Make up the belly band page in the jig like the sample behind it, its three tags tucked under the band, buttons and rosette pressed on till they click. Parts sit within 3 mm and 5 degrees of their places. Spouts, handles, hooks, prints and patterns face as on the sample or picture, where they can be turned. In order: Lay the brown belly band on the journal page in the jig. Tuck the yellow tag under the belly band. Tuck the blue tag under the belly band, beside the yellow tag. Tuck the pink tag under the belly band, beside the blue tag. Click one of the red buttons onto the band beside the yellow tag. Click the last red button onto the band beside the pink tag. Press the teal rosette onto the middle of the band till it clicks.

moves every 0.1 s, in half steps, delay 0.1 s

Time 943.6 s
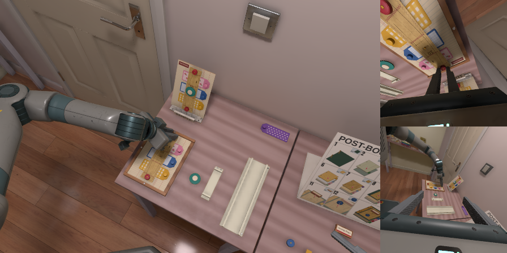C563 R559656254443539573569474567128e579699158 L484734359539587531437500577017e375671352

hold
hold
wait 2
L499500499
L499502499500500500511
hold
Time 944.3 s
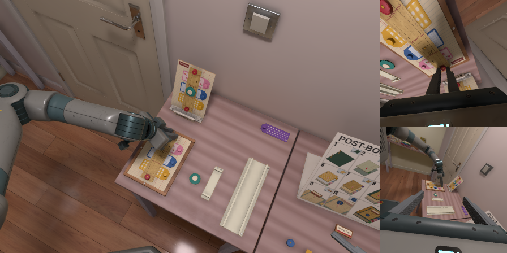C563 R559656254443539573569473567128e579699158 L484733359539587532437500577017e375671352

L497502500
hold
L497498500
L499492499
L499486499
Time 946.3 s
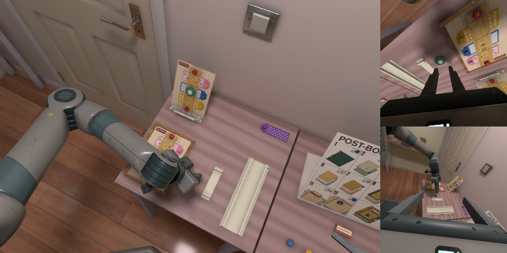C563 R559656254443539573569473567128e579699158 L504728321534590527437500578033e412676351

L500502494
hold
hold
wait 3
L499504501
L500512503
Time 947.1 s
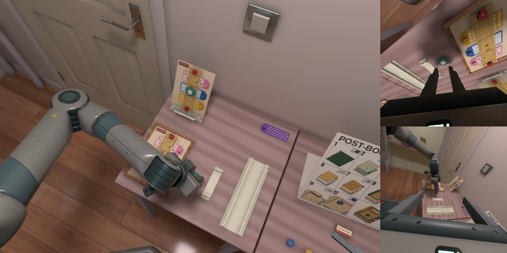C563 R559656254443539573569473567128e579699158 L505728320533591527437500578033e414676351

L500524503
L500532503
L501534501
L500530500
L500520500
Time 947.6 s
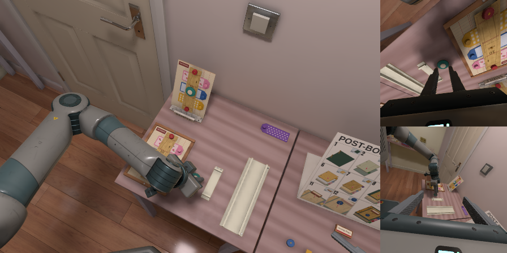C563 R559656254443539573569473567128e579699158 L506735320533591527437500578033e413680350

L497512500
hold
hold
hold
L499500499500500500481
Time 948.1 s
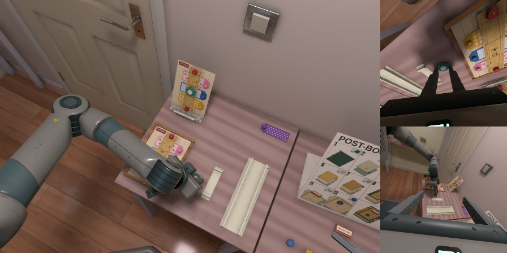C563 R559656254443539573569473567128e579699158 L506737320533591527437500578033e413681349

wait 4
L497500500500500500496
hold
hold
L499492499
L497482500
L497464500
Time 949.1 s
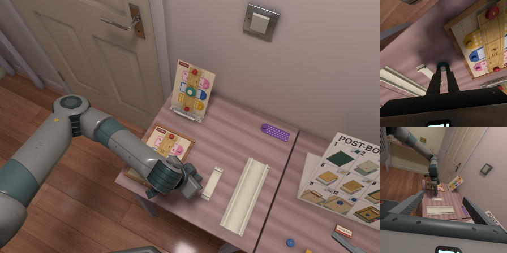C563 R559656254443539573569473567128e579699158 L506736320533591527437500578017e413680349

L492452503
L478450514
L458458529e454466519
L431474548e415466521
L410486561
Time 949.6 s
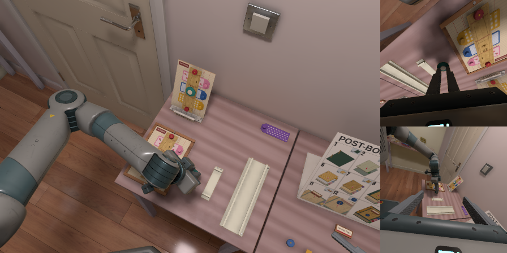C563 R559656254443538573569473567128e579699158 L501727323533591527437500578017e407674353

L398494568
L396498569
L408500561
L423504551
L448504533
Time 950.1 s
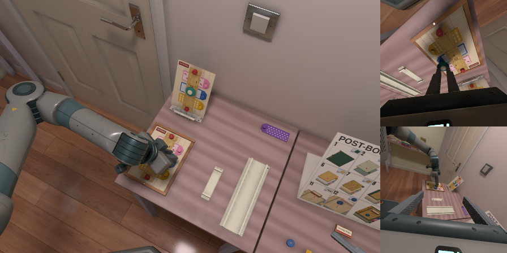C563 R559656254443539573569473567128e579699158 L481727337533591527437500578017e379669353

L469502520
L486500509
hold
L497500500
hold
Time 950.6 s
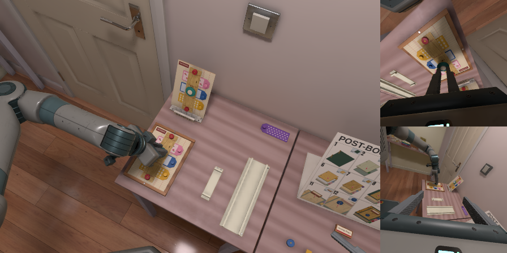C563 R559656254443539573569473567128e579699158 L476727341533591527437500578017e374669353

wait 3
L496504496
L494512494
L491518492
L490520493e494506497
L491516494
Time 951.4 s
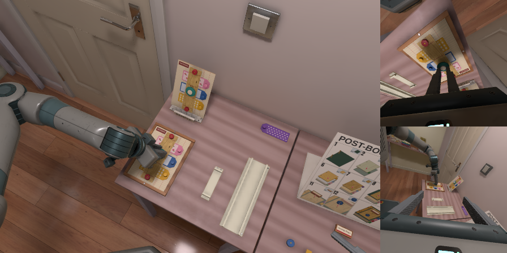C563 R559656254443539573569473567128e579699158 L475730340533591527437500578017e373670352

L494512497
L499510499
L499510499
L499508499
hold
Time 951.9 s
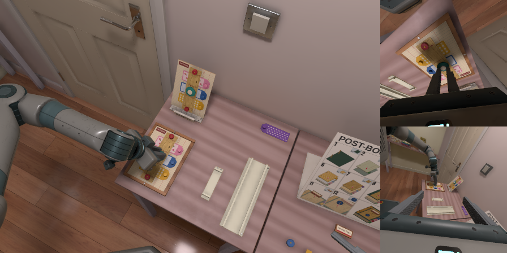C563 R559656254443539573569473567128e579699158 L474733340533591527437500578017e373671352

hold
L497514497
L496524496
L496530496
L496532496
L496534496
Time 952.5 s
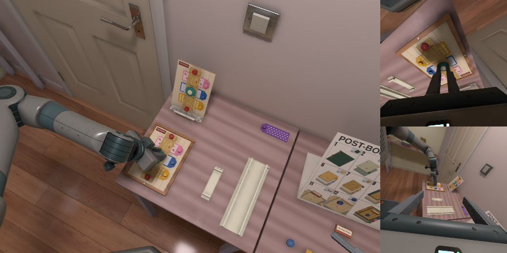C563 R559656253443538573569473567128e579699158 L474733340534590528437500578017e372672351

hold
hold
hold
L496512499
L497496500
L499492501
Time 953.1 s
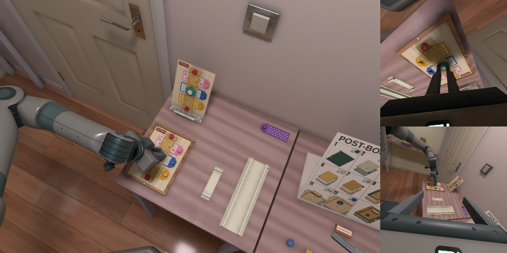C563 R559657254443539573569474567128e579699159 L474733340533590527437500578017e372672351

hold
L499492499
L497494497
hold
hold
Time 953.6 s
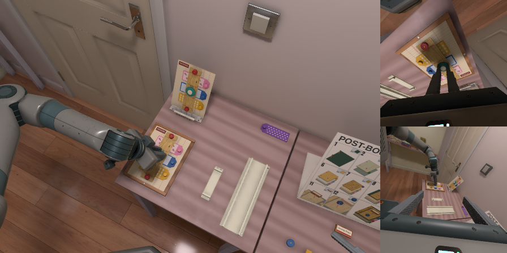C563 R559656254444539573569473567128e579699158 L474732340533591527437500578017e373671352

hold
L499502499
L499504499500500500511
hold
L499502499
hold
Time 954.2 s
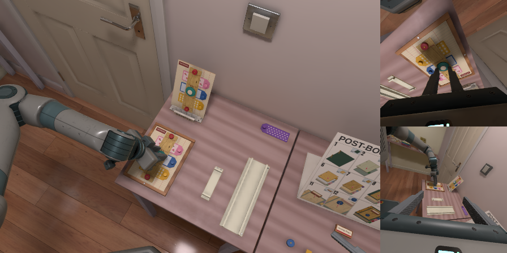C563 R559656254443539573569473567128e579699158 L474733340533591527437500578028e373671351

hold
L499494499
L500488500
L500486500
L499486501
L499492501
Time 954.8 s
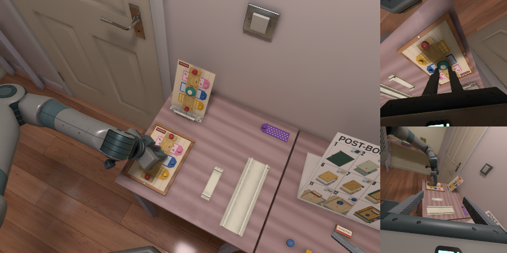C563 R559656254443539573569473567128e579699158 L475731340533591527437500578028e373671352

hold
hold
L499498499500500500472
hold
hold
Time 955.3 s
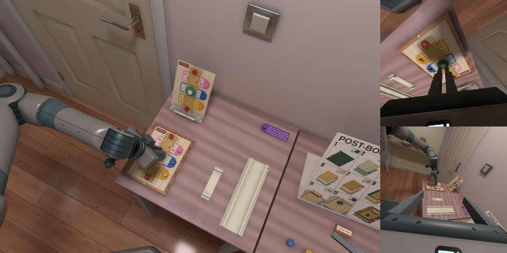C563 R559656254443539573569473567128e579699158 L475731340533591527437500578000e373670352

hold
L499500499
L499502499
L499506499
L499516499
L497524497
L496532496e499512496
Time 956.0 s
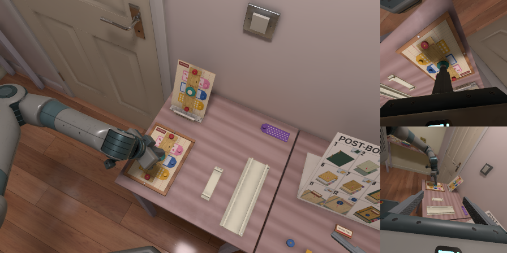C563 R559656254443539573569473567128e579699158 L475732340533590527437500578000e373671352

L494544497
L493548496
L493550496
L493552496
hold
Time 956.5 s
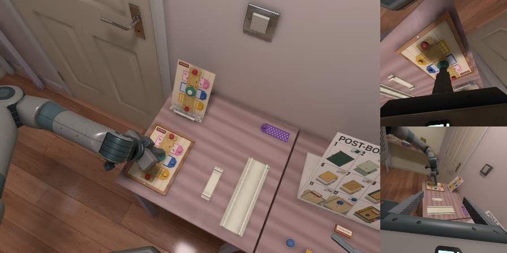C563 R559656253443538573569473567128e579699159 L475732340535589529437499578000e372671351

hold
L494534497
L496516499
L497504497
L497492497
L497472497
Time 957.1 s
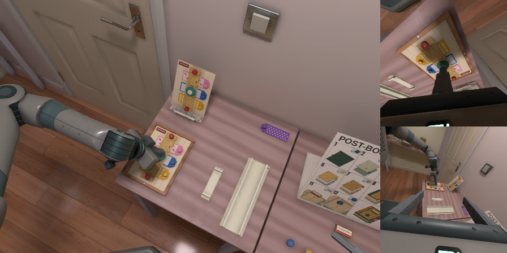C563 R559657254443539573569474567128e580699159 L475732340533591527437500578000e373671352

L497448497
L494414500e503450514
L485394504500498500540e495436514
L456396519501492499540
L424416532501486499540
